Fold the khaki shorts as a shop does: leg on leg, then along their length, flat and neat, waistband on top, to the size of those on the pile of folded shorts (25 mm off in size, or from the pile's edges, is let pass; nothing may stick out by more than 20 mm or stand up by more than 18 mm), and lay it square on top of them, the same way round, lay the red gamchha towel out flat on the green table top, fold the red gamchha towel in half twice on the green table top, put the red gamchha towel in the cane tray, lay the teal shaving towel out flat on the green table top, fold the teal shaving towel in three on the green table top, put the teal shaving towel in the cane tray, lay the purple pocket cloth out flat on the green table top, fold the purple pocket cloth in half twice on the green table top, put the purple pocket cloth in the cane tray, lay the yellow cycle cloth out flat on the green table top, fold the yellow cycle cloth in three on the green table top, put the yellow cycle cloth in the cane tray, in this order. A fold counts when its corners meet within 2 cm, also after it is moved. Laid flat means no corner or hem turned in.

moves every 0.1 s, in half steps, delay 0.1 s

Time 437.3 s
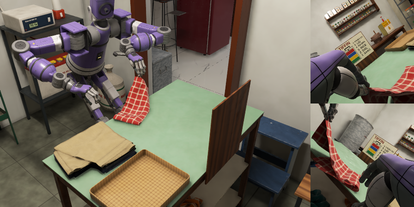C533 R408720601548587486583450476044t514517624i521576625m504576625r487577621e306661645 L470696641527587459451549572000t515457625i522447626m506451627r488453622e508667721

L506434502515488509500e493456482
L504434504510490507500e493460486
L504436506508492506500e496460492
L504436506508494508500e492454492
L504434504508494508500e494436500
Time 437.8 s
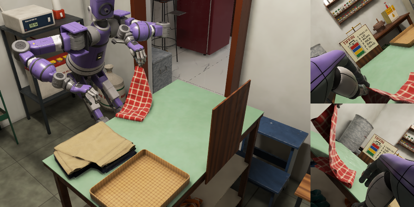C533 R408720601548587486583450476044t514517624i521576625m504576625r487577621e306661645 L472680642524593471441537572000t515457625i522447626m506451626r488453622e506656718

L504434506508492508500e492422508
L504432508508492506500e487410513
L502438508508492506500e485412519
L502446506506494506500e487436515
L502462506504496506500e493466510
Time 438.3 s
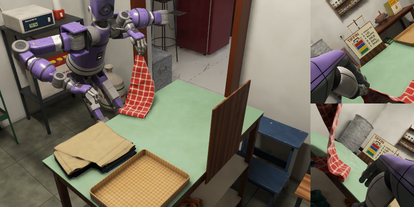C533 R408720601548587486583450476044t514517624i521576625m504576625r487577621e306661645 L472663644520596479435529570000t515457625i522447626m506451627r488453622e503636721

L502480504
hold
hold
L500500500500498500500
hold
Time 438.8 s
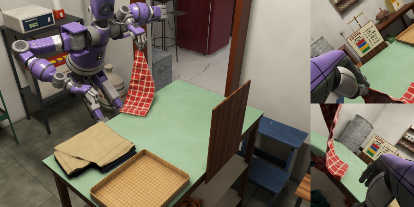C533 R408720601548587486583450476044t514517624i521576625m504576625r487577621e306661645 L473660645518596481434526570000t515457625i522447626m506451627r488453622e503634721

hold
hold
hold
hold
hold
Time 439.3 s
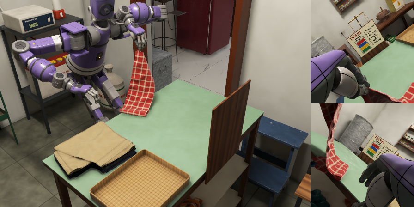C533 R408720601548587486583450476044t514517624i521576625m504576625r487577621e306661645 L473660645518596481433526569000t515457625i522447626m506451627r488453622e502634721

hold
L500496506
L503492514502498502500e501482516
L505486524502496502500e500468528
L508482532502494502500e502472532
L508482536502494502500
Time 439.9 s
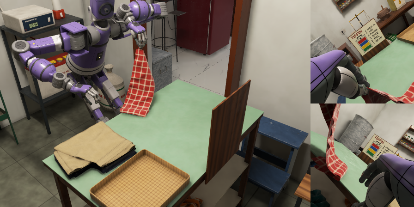C533 R408720601548587486583450476044t514517624i521576625m504576625r487577621e306661645 L474658649518597483431525568000t515457625i522447626m506451626r488453622e503630726

L508482536502496502500
L508484536502496502500
L506488538502494504500
L504490538502494504500
L504494536504494502500e502482530
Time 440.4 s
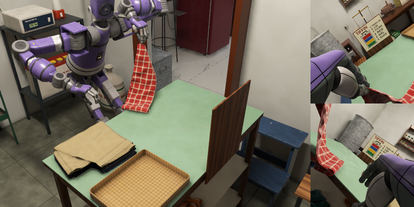C533 R408720601548587486583450476044t514517624i521576625m504576625r487577621e306661645 L475654659516598485428522565000t515457625i522447626m506451626r488453622e504629732

L506496536504494502500e500474540
L504498536502496502500e500480538
L504500538502496504500
L504500540502494504500
L502500538504494504500
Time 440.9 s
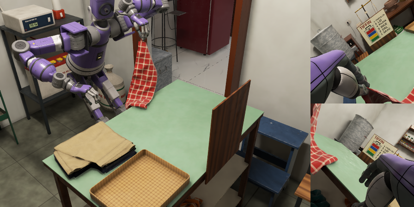C533 R408720601548587486583450476044t514517624i521576625m504576625r487577621e306661645 L477654668515598488424519563000t515457625i522447626m506451626r488453622e505625741

L502500538
L502500538502496502500
L502500540502496504500
L500498540502496504500
L500500538504494504500
